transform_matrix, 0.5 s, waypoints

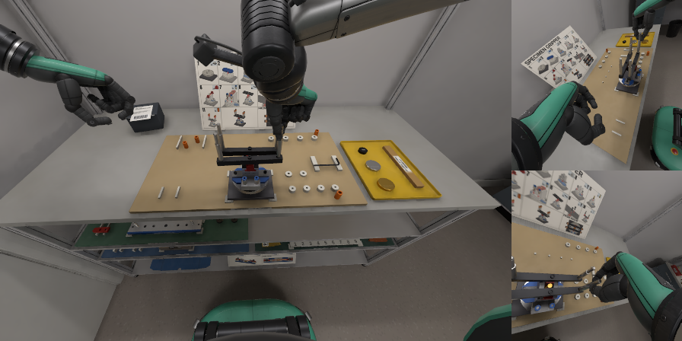R 458 -78 232, 4 -6 -100, 86 -51 6, 0, tips 15 38 124, 16 57 125, 7 45 63, -10 43 56, -22 42 51. L 480 272 248, -24 -24 -94, -70 71 0, 4, tips 18 -33 106, 18 -61 108, 6 -43 74, -10 -40 66, -22 -39 60. Base. Head -3 40. Camera 147 -5 455, 67 -4 -75, -5 -100 1
right matrix: 0.511 0.859 0.040 0.458 0.859 -0.508 -0.058 -0.078 -0.029 0.064 -0.998 0.232; gripper: 0.000; thumb: 0.015 0.038 0.124; index: 0.016 0.057 0.125; middle: 0.007 0.045 0.063; ring: -0.010 0.043 0.056; little: -0.022 0.042 0.051
left matrix: -0.670 -0.701 -0.245 0.480 -0.660 0.713 -0.237 0.272 0.340 0.003 -0.940 0.248; gripper: 0.004; thumb: 0.018 -0.033 0.106; index: 0.018 -0.061 0.108; middle: 0.006 -0.043 0.074; ring: -0.010 -0.040 0.066; little: -0.022 -0.039 0.060
base: 0.000 0.000 0.000
head: -0.052 0.696

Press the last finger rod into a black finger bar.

right matrix: 0.511 0.859 0.039 0.458 0.859 -0.509 -0.058 -0.077 -0.030 0.064 -0.998 0.219; thumb: 0.017 0.049 0.121; index: 0.018 0.046 0.121; ring: -0.011 0.042 0.057; little: -0.021 0.041 0.052
left index: 0.018 -0.062 0.108; middle: 0.006 -0.043 0.075; little: -0.021 -0.039 0.060
